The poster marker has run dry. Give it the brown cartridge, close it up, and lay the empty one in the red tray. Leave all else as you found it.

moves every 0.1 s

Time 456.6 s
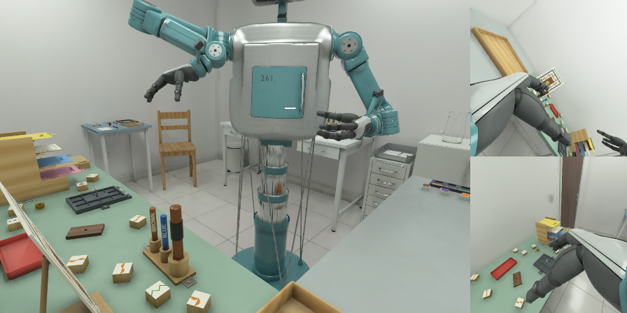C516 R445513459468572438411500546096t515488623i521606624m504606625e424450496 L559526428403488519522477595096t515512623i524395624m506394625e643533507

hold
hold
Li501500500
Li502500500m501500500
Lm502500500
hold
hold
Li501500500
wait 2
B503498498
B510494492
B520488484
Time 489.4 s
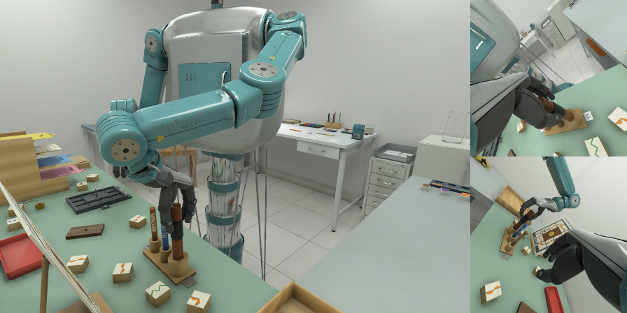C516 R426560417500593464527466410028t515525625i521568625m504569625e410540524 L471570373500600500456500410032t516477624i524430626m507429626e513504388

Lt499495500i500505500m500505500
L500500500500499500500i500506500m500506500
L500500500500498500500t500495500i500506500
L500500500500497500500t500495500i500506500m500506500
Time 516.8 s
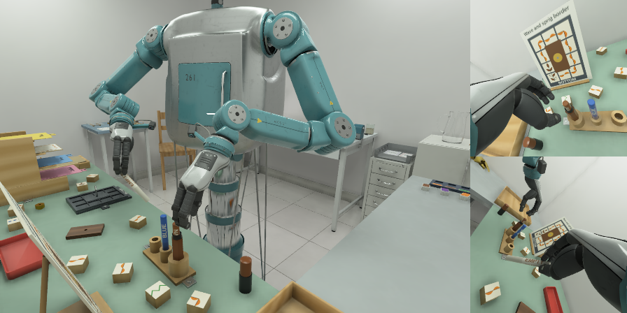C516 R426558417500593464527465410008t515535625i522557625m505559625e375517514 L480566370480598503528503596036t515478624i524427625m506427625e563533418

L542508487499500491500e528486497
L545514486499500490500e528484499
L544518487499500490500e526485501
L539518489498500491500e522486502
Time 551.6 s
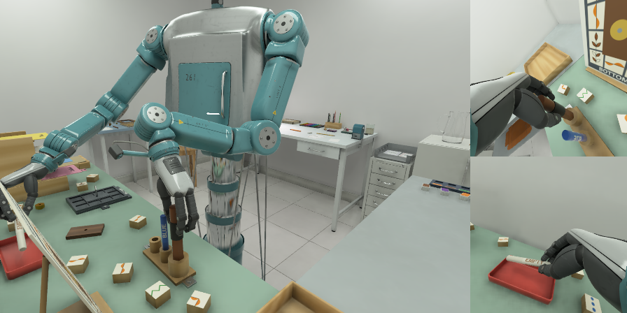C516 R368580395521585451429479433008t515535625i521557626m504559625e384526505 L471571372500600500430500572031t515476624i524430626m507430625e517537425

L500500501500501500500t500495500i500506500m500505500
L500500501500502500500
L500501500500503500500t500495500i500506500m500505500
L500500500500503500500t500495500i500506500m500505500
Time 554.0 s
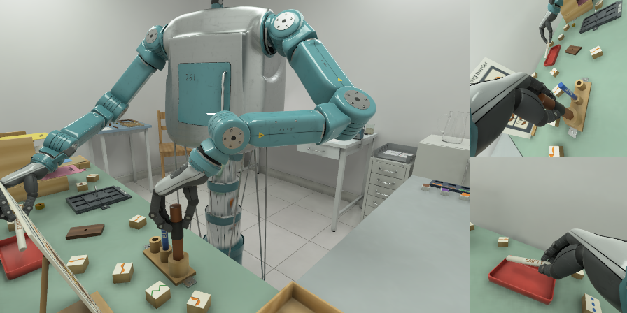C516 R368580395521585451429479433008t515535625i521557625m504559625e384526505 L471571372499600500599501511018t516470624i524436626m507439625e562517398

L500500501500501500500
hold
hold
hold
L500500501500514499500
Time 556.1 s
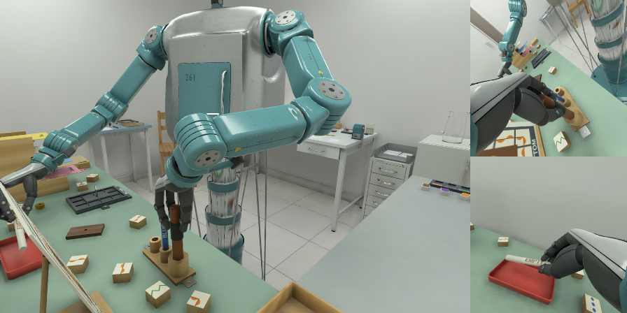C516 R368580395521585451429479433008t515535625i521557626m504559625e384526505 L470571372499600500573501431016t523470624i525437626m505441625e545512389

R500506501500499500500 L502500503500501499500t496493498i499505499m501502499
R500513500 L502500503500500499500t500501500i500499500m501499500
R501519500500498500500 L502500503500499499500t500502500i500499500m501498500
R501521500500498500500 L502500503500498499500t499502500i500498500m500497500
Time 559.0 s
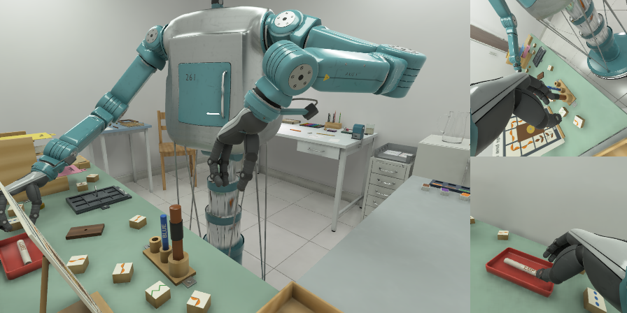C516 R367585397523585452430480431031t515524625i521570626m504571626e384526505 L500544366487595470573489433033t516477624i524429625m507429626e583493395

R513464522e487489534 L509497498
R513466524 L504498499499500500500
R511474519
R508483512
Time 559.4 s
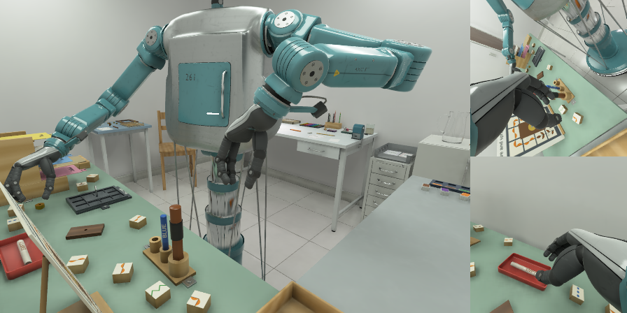C516 R372571406523585452431479431034t515523624i521571626m504572625e380522518 L503543365487594468573487433033t516477624i524429625m507429626e586491397

R504492506
R502497502
R500499501
hold
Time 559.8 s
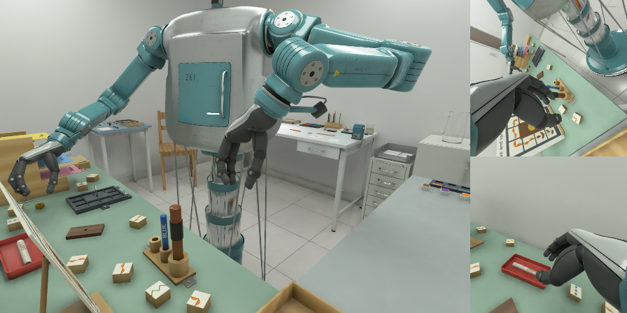C516 R374568408523585452431479431034t515523624i521571626m504572625e379521520 L503544365487594468573487433033t516477624i524429625m507429626e586491397

R500500500
hold
hold
hold
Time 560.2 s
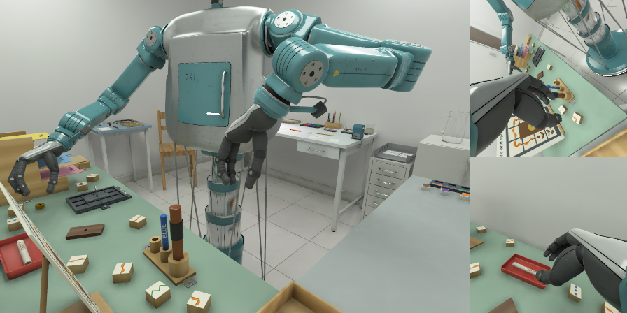C516 R374568408523585452431480431034t515523624i521571626m504572625e379521520 L503544365487594468573487433033t516477624i524429625m507429626e586491397

hold
hold
hold
hold
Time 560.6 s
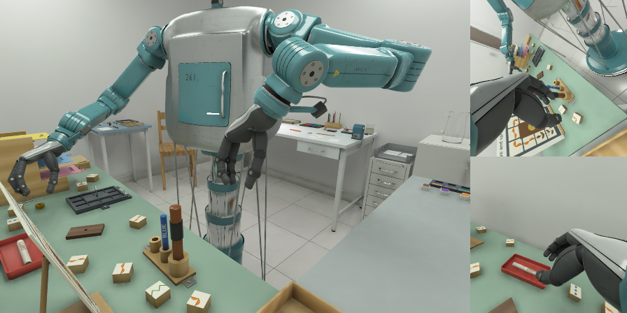C516 R374568408523585452431480431034t515523624i521571626m504572625e379521520 L503543365487594468573487433033t516477624i524429625m507429626e586491397

done
